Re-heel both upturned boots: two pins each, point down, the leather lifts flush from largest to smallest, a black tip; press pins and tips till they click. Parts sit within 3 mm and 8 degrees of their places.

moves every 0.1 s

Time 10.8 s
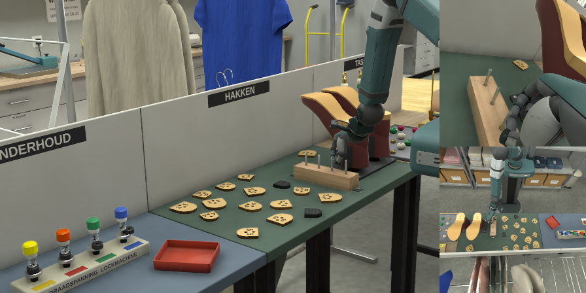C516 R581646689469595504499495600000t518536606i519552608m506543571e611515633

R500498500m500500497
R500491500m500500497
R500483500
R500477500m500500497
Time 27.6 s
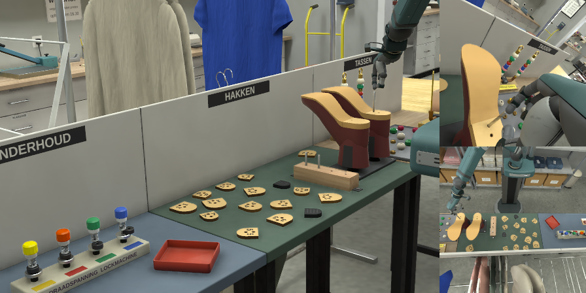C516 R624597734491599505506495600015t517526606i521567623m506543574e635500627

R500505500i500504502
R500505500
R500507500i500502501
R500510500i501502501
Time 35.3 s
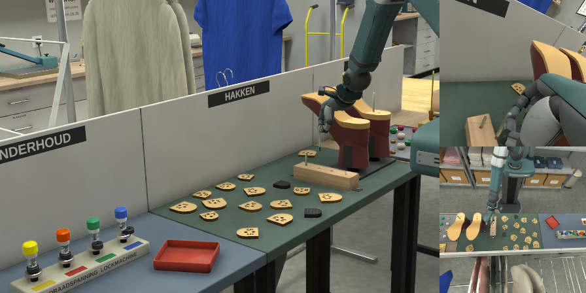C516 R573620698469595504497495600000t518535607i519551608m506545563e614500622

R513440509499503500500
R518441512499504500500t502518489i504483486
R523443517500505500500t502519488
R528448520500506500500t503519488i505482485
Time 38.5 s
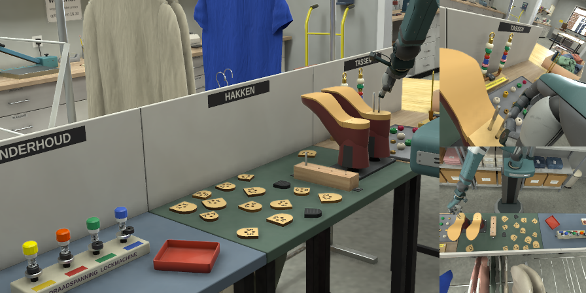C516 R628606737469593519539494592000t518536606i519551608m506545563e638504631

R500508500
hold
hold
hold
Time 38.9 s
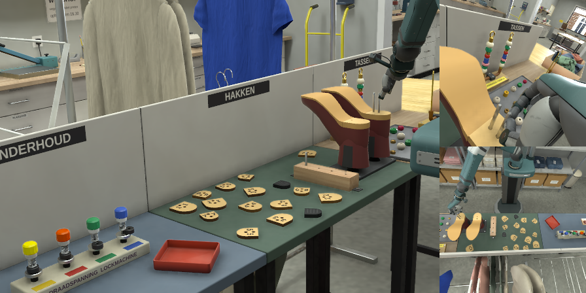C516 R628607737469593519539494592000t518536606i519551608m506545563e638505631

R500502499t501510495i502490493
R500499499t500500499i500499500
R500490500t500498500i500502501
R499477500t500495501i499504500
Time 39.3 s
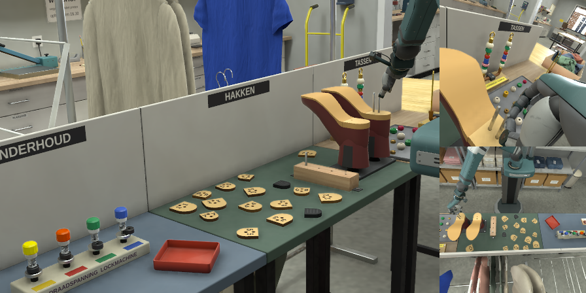C516 R628605737469593518539495592000t518535606i519551609m506545563e638504631

R495461497t500490500i498515499m500500502
R488453493500498500500t499490500i498517499m500500504
R472462486499494499500t499494500m500500506
R455478478499491499500m500500506
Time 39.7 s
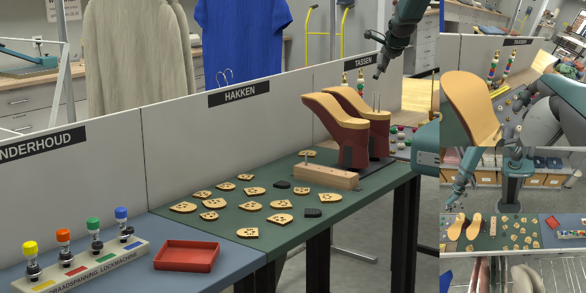C516 R622589733469593517535495593016t517525607i517567608m506545567e636495622

R446490474499489499500m500500506
R444495473499488499500m500499505
R443497473499488499500
R442499472499488499500m500499502
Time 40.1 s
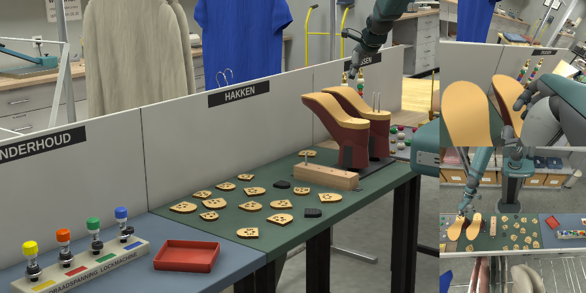C516 R596586720468594510517495598016t517525607i517569608m506544573e628490616

R442504472500488499500
R443511472500488499500
R448520475499489499500
R455530478499490499500
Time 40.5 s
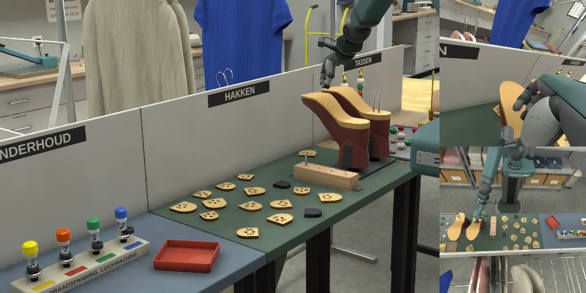C516 R573592709469595504499496600016t517525607i517569608m506543574e620490613

R469544486500494500500
R484555493500497501500
R493559497
R496557498
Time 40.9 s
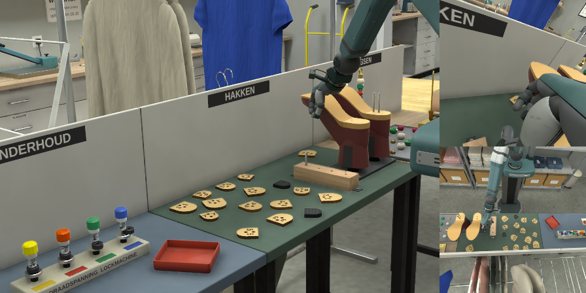C516 R567616706469595502495496600016t517525607i517569608m506543574e613500622

R497549498
R498542498
R500534500
R500529500
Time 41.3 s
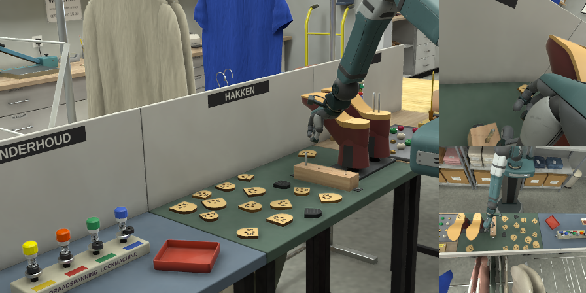C516 R566633706469595502495496600016t517525607i517569608m506543574e609512630

R501523500
R500517500
R500509500
hold
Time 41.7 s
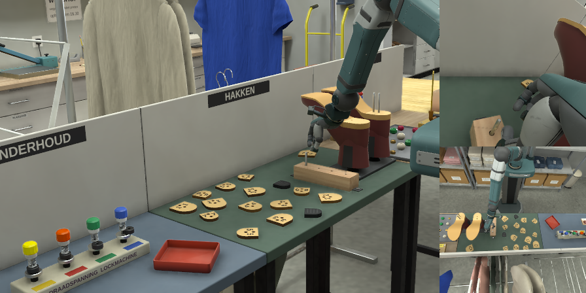C516 R566639706468595502495496600016t517525607i517569608m506543574e607517633

hold
hold
R496503500500499499500t501505500i501495500
R492507500500498499500
R493511499i501495500
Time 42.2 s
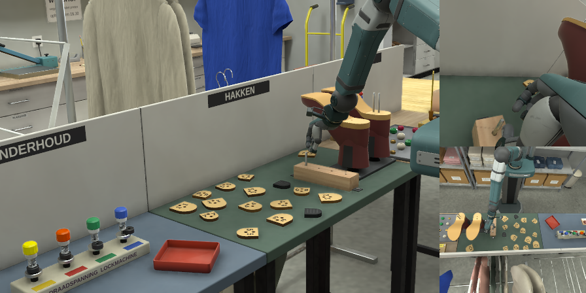C516 R565640706469595502494496600013t517527607i518567608m506543574e606519633

R497513499i500495500
R499512500t500502499i500495500
R499510500t499497500i500495500
Ri501495500
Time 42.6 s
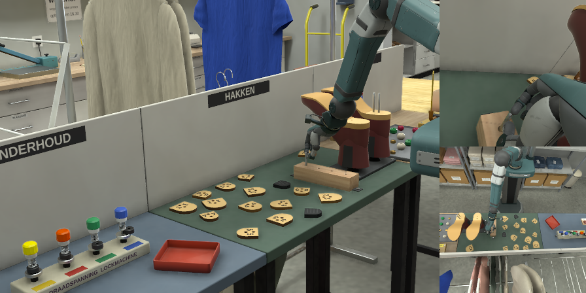C516 R563646706469595502493496600007t518530607i518560608m507543574e605523635

Rt500496500i501495500
R501500500i501495500
Ri500495500
Rt500501499i500499499
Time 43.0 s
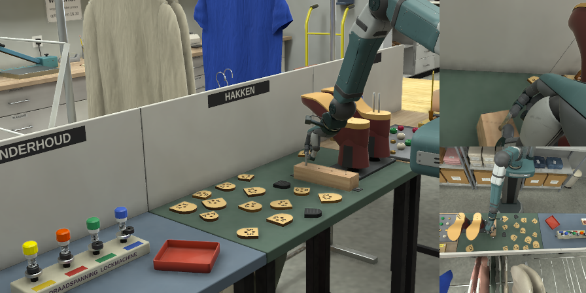C516 R563646706469595502493496600008t517526607i519555608m507543574e605523635

Rt501507498i501496497m500500499
Rt500505500i500497500m499500500
Rt500504501
Rt500504501m500500501
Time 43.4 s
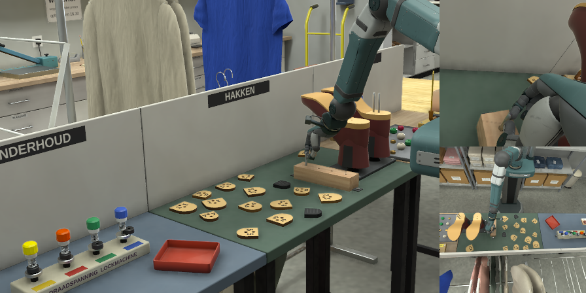C516 R563646706469595502493496600001t518532606i519551608m506543574e605523635

Rt500505500
Rt500505500
Rt500505500
Rt500501499i501498498
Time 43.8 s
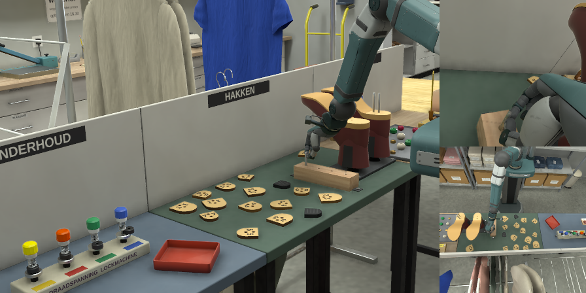C516 R563646706469595502493496600000t518536607i519551609m506543574e605523635

Rt501507496i502492495m500500498
Rt501511493i503487491m500500497
R500495500t502513492m500500497
R500491500t501509495i502491494m500500497
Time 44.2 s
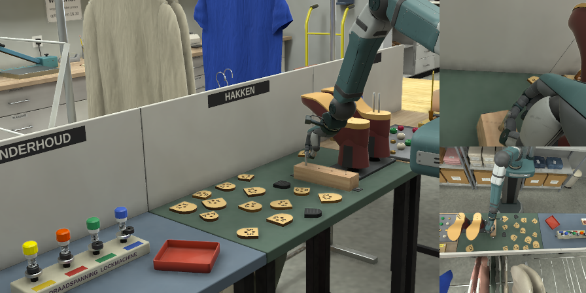C516 R563646706469595502493496600000t518536607i519551608m507543572e605523635

R500489500m500500497
R499488500m500500497
R500489500500500500500m500500497
R500491499
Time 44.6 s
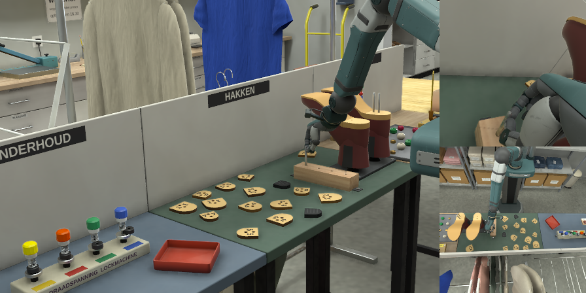C516 R563641706469595502493496600000t518536607i519551608m507543568e606519633

Rm500500497
hold
Rm500500497
hold
R500498500
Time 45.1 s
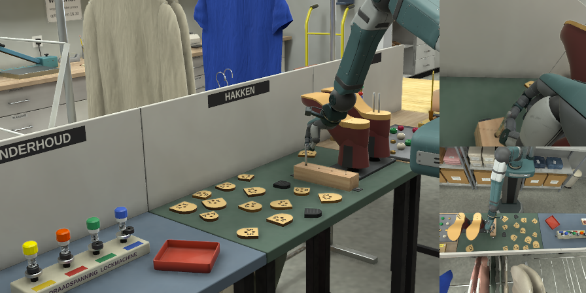C516 R563640705469595502493496600000t518536607i519551608m507543564e606518633

R500492500m500501498
R500483500
R500471500
R501462500
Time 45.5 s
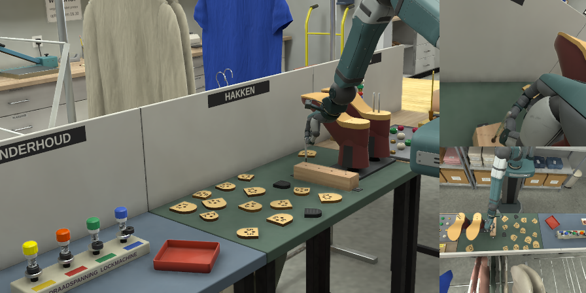C516 R563634706469595502493496600000t518536607i519551608m507544563e607513630

R501451500
R502444500
R504441501500501500500
R506442501m500501500
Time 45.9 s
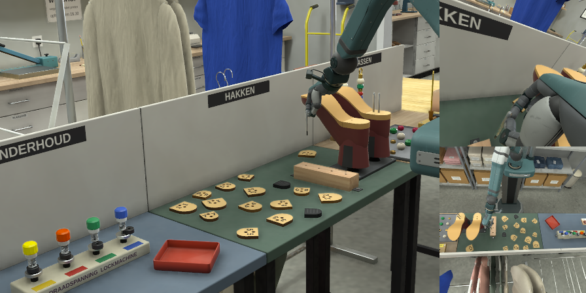C516 R564609706469595503493495600000t518536607i519551608m507544563e612499620

R508442502500501500500t501510494i502490493
R512443503500502500500i502491494
R519446505499504500500t501509495
R527451507499505500500
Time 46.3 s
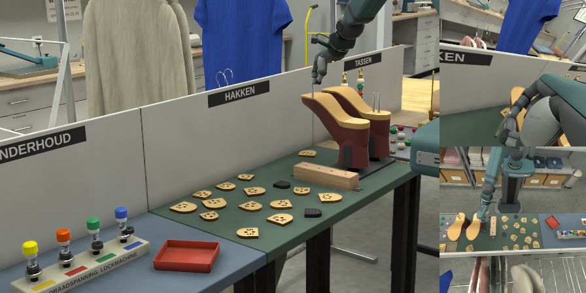C516 R570585707469595503497495600000t518536607i519551608m507545562e619487609

R539469509500507500500
R547490511500508500500
R549512513500509500500
R545527512500508500500
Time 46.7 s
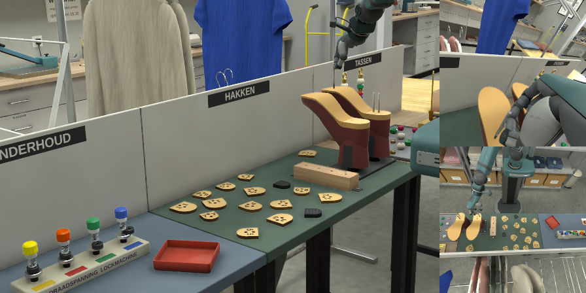C516 R588579711469595507509495599000t518536607i519551608m507545562e626484607

R536535508500506500500
R524535506500504500500t501511493i502489492
R514532503t501510494i502490493
R507528502500501500500t501509495i502491494
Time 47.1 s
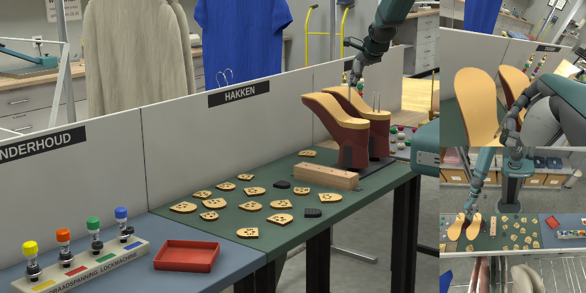C516 R599593714470595509516496599000t518536607i520551608m507545562e628489614

R504521501
R502516500
R501508500
R501503500500500500500
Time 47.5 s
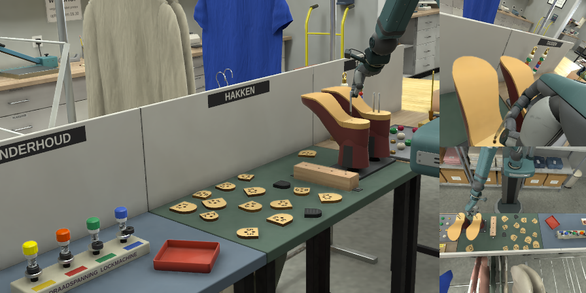C516 R600600714470595509516496599000t518536607i519551608m507545562e628492618

hold
hold
R501502499501501501500
R502505499501502501500
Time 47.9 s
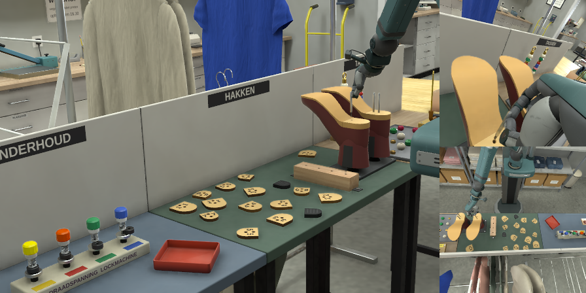C516 R600601714469595510518495598000t518536607i519551608m507545562e628492618

R503507499501502501500
R502507500501502501500
R501506500
R501505501
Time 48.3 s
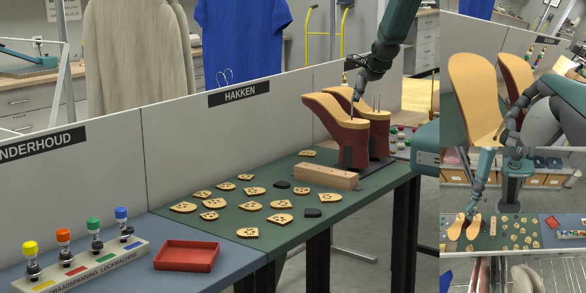C516 R601604714468594512519494598000t518536607i519551608m507545562e628493619

R500506501
R500507500
R500508499500500500500
R500508500t501511493i502489492
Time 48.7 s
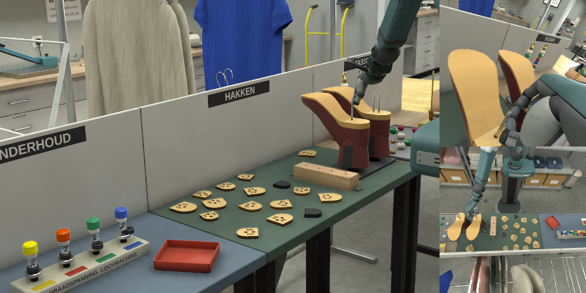C516 R601606714468594512519494598000t518536607i519551608m507545562e627494621

Rt501510494i502490493
R500504500t501512493i502489492
Rt501514492i502487491
Rt501516490i503485489
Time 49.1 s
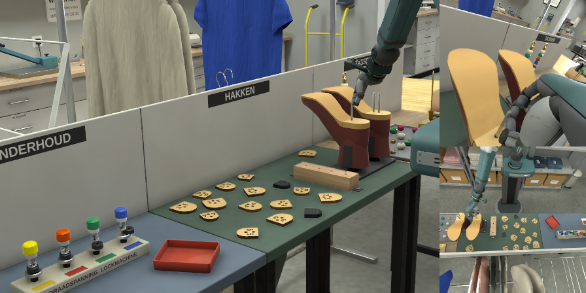C516 R601607714468594512519494598000t518536606i520551608m507545563e627495621

Rt501513493i502488492
R500502500t501505498i501496498
R500500500t500499500i500501500
Rt500496500i500503500
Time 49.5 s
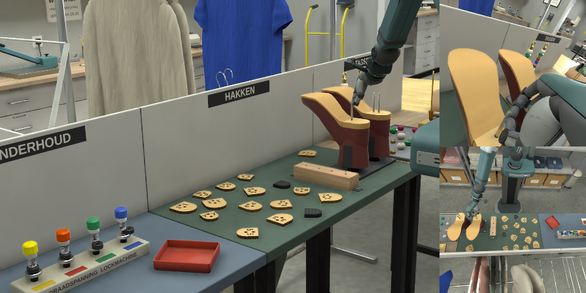C516 R601607714468594512519494598000t518535606i520551608m507545563e627495621

R500498500t500494500i500506500
R500490500t499488499i498518500m500499505
R500482500t499492500i498515500m500498507
R500476499m500499508
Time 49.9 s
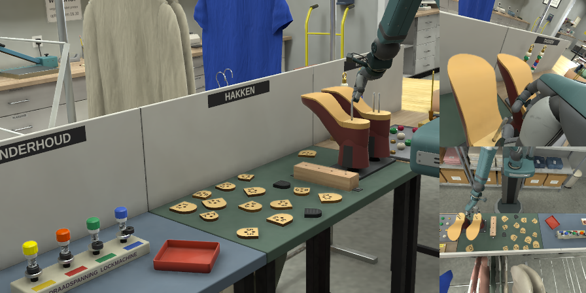C516 R601602714468594512519494598015t518525606i518567608m507544568e628493619

R500475499500499499500m499500506
R500480495499494494500m499500505
R499488491498488489500
R499494488498484486500m500500502
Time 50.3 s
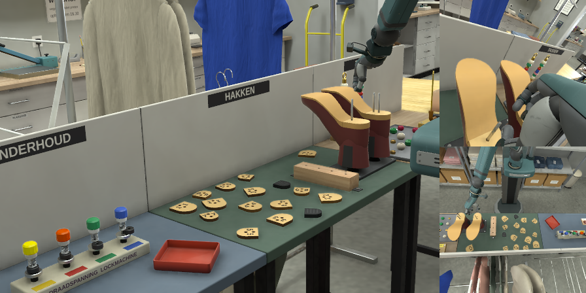C516 R601594711478597507507494600016t517525606i518569608m506543574e629488614

R499498488499483486500
R499500490499488490500
R499500495500493494500
R499500498
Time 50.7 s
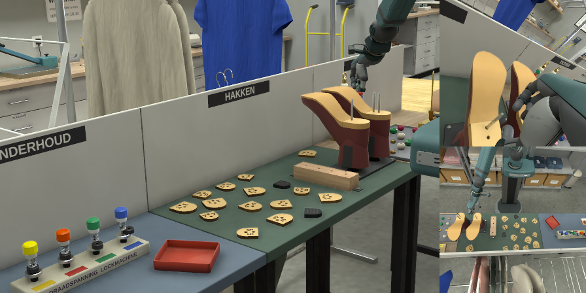C516 R602594708490599504490495599016t517525606i518569608m506544574e628487611

R500500499500499499500
hold
hold
Ri503494502
Ri503492503
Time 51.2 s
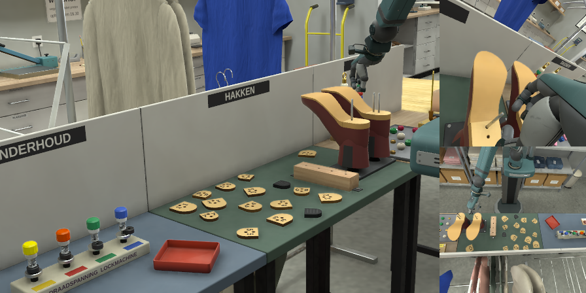C516 R602594708491599504489495599015t517525606i519566609m506544574e628487611

hold
Ri501492502
Ri501493502
Ri500495502
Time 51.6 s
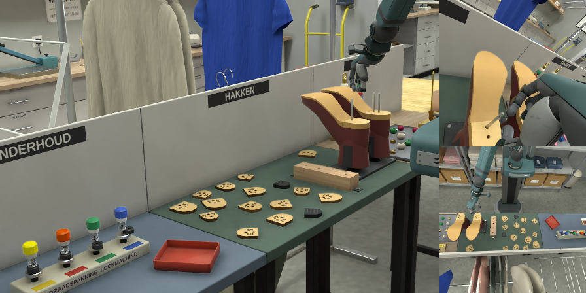C516 R602594708490599504489495599011t517525606i521558612m506544574e628487611

Ri500500503
Ri500502504
Ri500503504
Ri500504504
Ri500504504
Ri500505503
Ri500505503
R499504501i500505503
